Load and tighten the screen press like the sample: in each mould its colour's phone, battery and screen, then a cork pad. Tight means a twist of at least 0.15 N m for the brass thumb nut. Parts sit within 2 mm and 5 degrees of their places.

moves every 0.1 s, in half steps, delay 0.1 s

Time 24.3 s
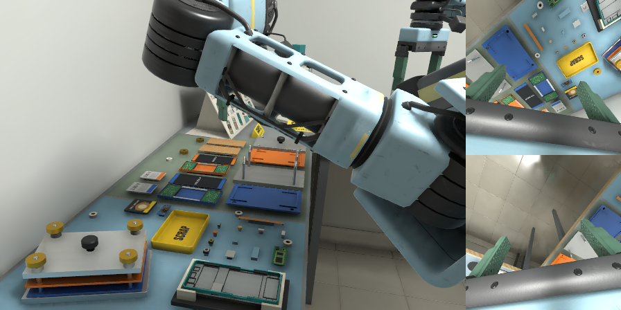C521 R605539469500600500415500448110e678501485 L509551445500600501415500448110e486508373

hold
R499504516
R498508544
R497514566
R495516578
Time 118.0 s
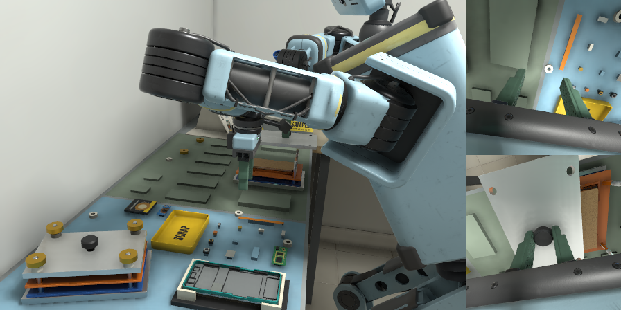C521 R544587527500600500479500402027e589521590 L510596459500600500479500402055e481520391

R499496485e486498491
R499498496e495500496
Re500498500
hold
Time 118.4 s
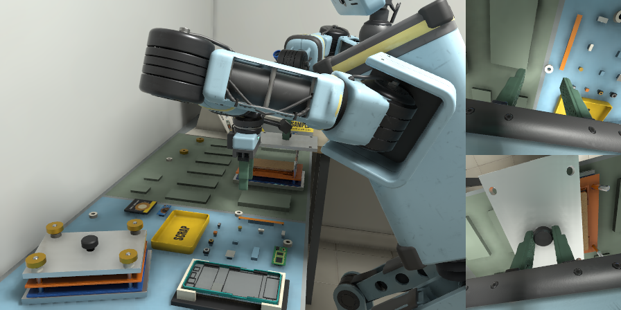C521 R544587524500600500479500402027e585521588 L510595459500600500479500402055e481520391

hold
hold
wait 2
R480496479
R459498457
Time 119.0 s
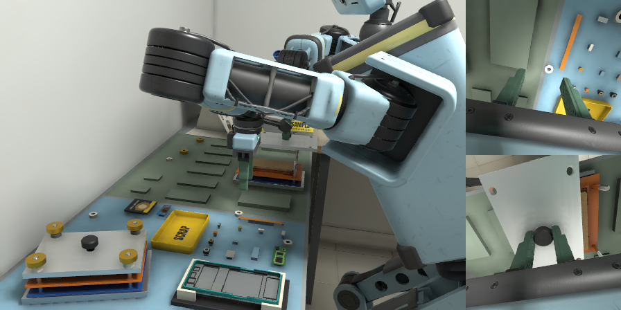C521 R543587524500600500479500402027e585521588 L510596459500600500479500402055e481520391

R450498448498500499500
R453500451e444496458
R469504467e463496471
R484510484e480506485
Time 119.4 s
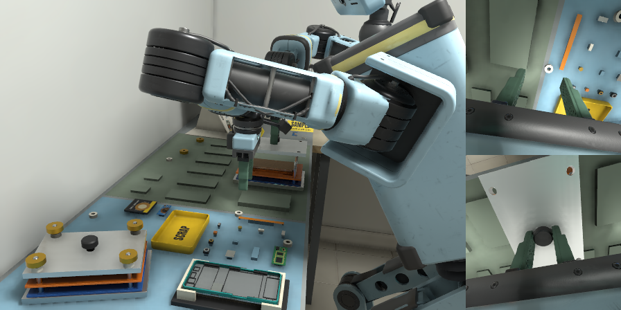C521 R533589513501600499479499402027e570521579 L510596459500600500479500402055e481520391

R496514494e491510495
R500516500e495508496
R500510500e498506499
hold
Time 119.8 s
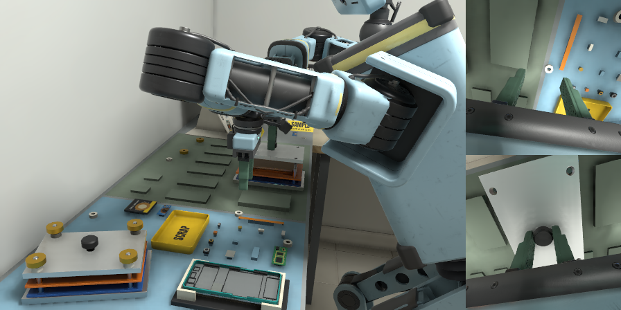C521 R532592512500600499480499402027e569522578 L510596459500600500479500402055e481520391

hold
hold
R500514500
R500530500
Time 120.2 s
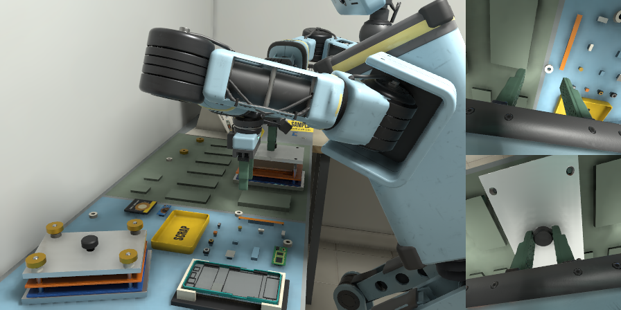C521 R532592512500600499479499402027e569523578 L510595459500600500479500402055e481520391

R500530500
R500520500
R500514500
R500510500
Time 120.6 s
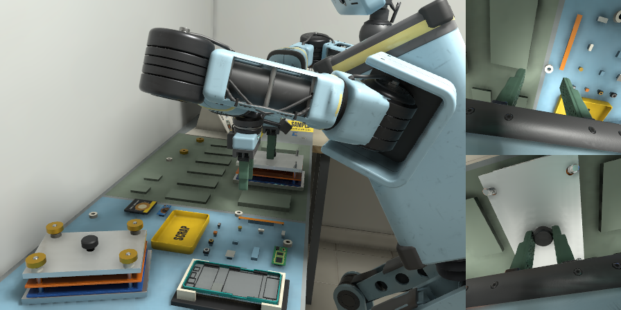C521 R532599512500600499479499402027e568527578 L510595459500600500479500402055e481520391

hold
hold
R500496500
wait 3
R500500500500500500510
R500500500500500500508
hold
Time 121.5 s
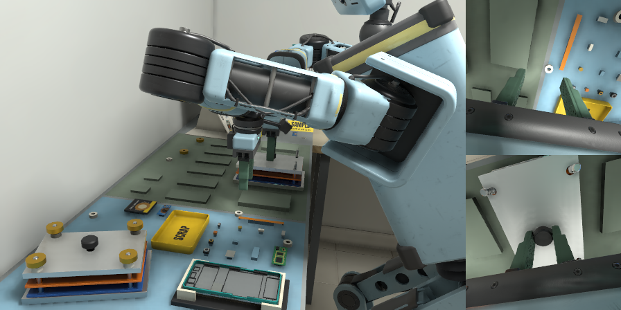C521 R532600512500600499479499402027e568528578 L510595459500600500479500402055e481520391

hold
hold
hold
hold
hold
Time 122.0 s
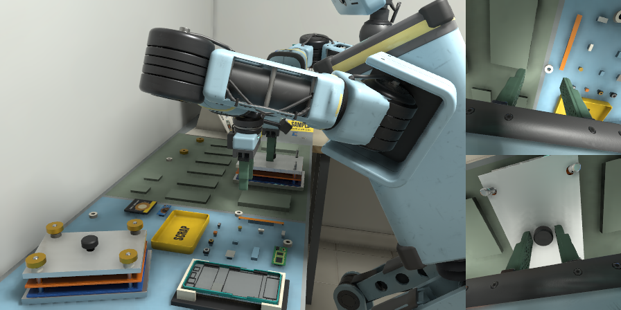C521 R532600512500600499479499402035e568528578 L510596459500600500479500402055e481520391

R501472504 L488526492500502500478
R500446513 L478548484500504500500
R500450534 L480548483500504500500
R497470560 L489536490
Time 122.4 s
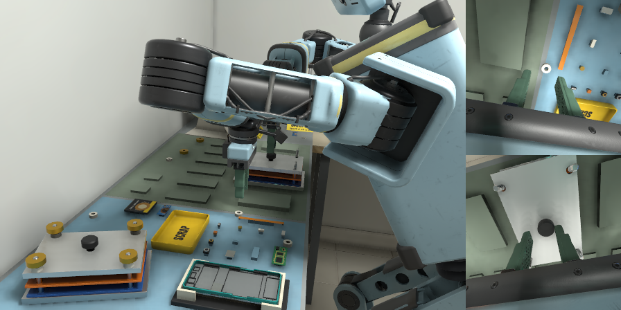C521 R532592514500600499480499402035e570525579 L507602457501600500478500403033e480523389

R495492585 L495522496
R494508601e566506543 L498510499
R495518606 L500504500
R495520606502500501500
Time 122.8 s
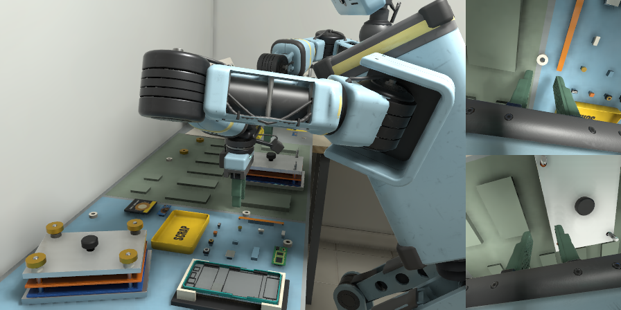C521 R531592533500600498479499402035e582525587 L506606456500600500477500403033e480527388

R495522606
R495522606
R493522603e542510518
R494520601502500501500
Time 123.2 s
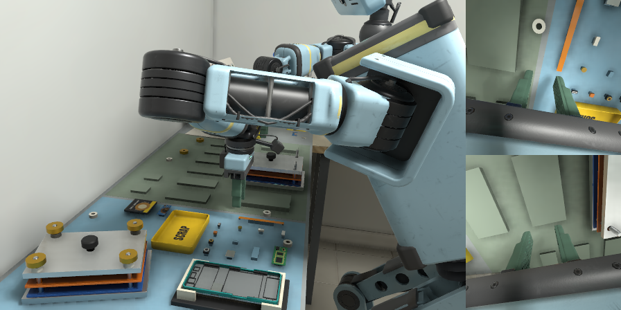C521 R529596556500600499479499402035e594529594 L506606456500600500477500403033e480527388

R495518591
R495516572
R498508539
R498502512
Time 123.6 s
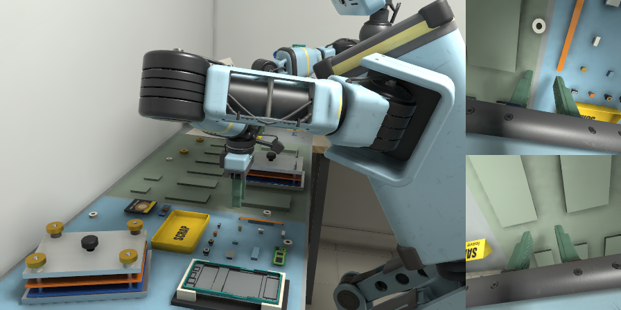C521 R528600574500600500480500402035e601531596 L506606456500600500477500403033e480527388

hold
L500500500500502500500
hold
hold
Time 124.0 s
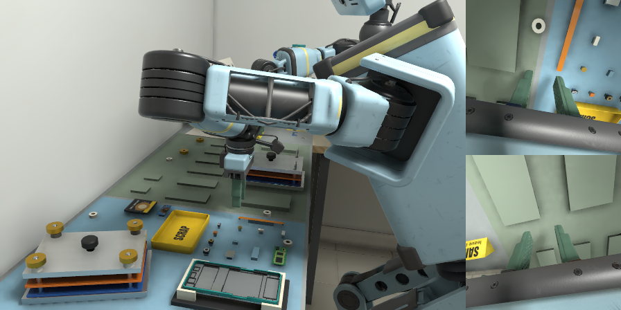C521 R528600575500600500480500402035e601532596 L506606456500600500476500403033e480527388

R501482498 L508494501500480500500e501490504
R501472498 L516488501500458500500
R502494501 L525488502499440502500
R499522502 L530496504500426500500
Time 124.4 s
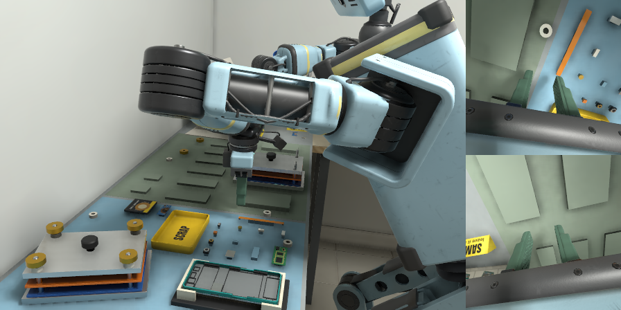C521 R528597575500600500480500402035e601531596 L509605456500600500497500400033e480526389

R499522502 L530500504500420500500e496502518
L531500502498418499500e496498520
L533500502498418499500e495502522
L533500502500418500500e497506522
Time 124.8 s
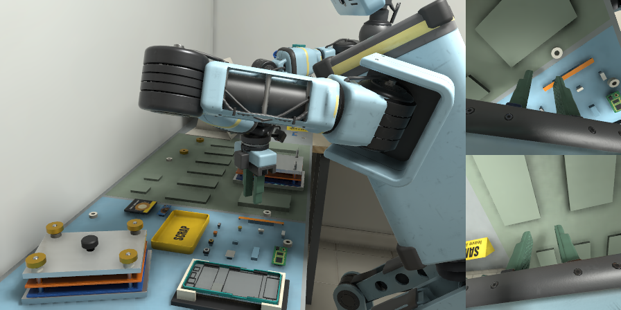C521 R528600575500600500479500402035e601532596 L516604457500600500555500416033e479526393

R500502500 L531500502499420502500e495504522
L531500502500422500500e497506522
L524504504500438500500
L516508501500458500500
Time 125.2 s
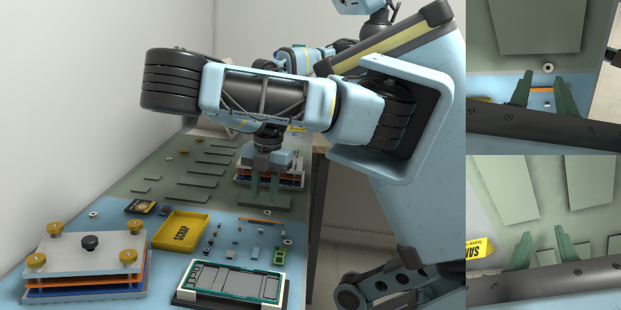C521 R528600575500600500479500402035e601532596 L522605457500600500592500461033e478527398

L508508501500478500500
L502508501
hold
hold
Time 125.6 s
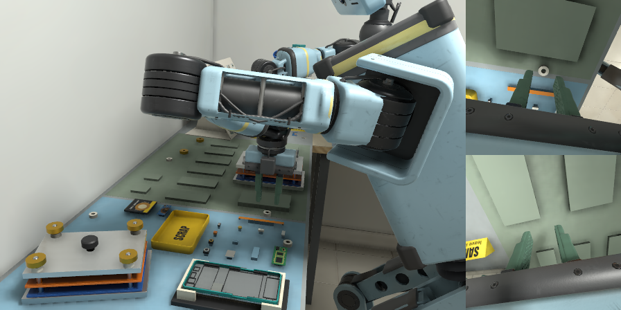C521 R528600575500600500480500402035e601532596 L524606458500600500597500474033e478529400

hold
L501524498
L501544498
L500540500
L499524502
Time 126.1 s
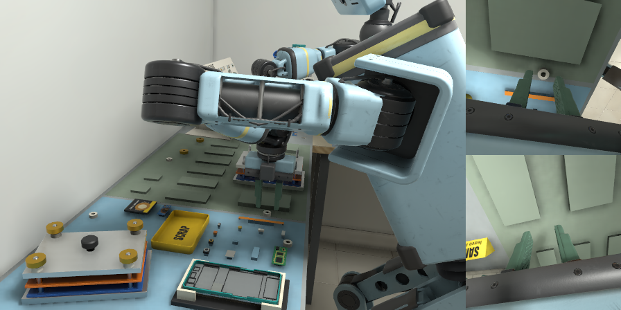C521 R528600575500600500480500402035e601532596 L524611457500600500597500474033e478533401

hold
L500502500
L500500500500500500479
hold
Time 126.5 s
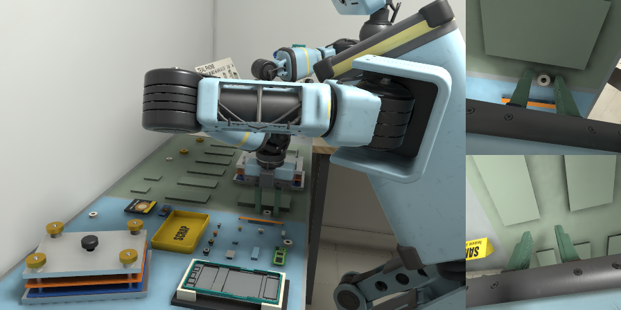C521 R528600575500600500480500402035e601532596 L524614458500600500597500474033e477535402

hold
hold
hold
hold
R500484500 L504466506e502470507
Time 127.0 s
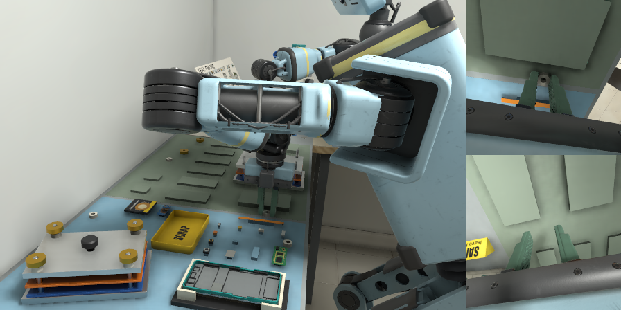C521 R528600575500600500479500402035e601532596 L524614458500600500597500474018e477535402

R500472500 L510432516e505450516
R500492500 L523430539e503452547
R500522500 L536446562e507464580
R502524501 L545454580e516468604
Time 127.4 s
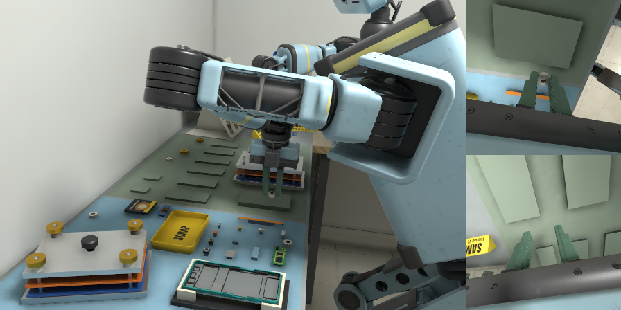C521 R528598574500600500480500402035e601530596 L528602464500600500597500474018e478527406

R499506502 L551458588
L555462590
L551462588
L543468575
